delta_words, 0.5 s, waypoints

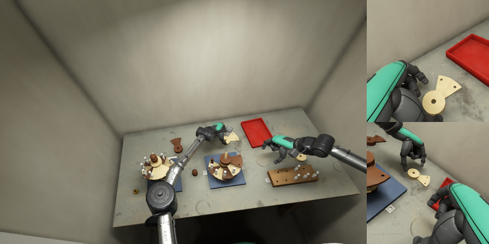R 296 762 375, -27 96 -11, -39 0 92, 41, tips 15 8 124, 15 86 126, 6 44 74, -10 41 66, -21 39 59. L 126 836 527, 42 91 -7, -15 -1 -99, 42, tips 15 -8 124, 15 -86 125, 6 -44 74, -10 -40 66, -22 -39 59. Base. Camera 1741, -9 79 61, 99 12 0

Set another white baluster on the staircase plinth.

R right 103 down 26 near 33 tipaway 7 ccw 31 tipright 9 close 1t500499500i500501500m500500499r500500500l500500500 L right 1 down 2 away 3 tipaway 0 open 1t500500500i500500500m500500500r500500500l500500499 B500500500
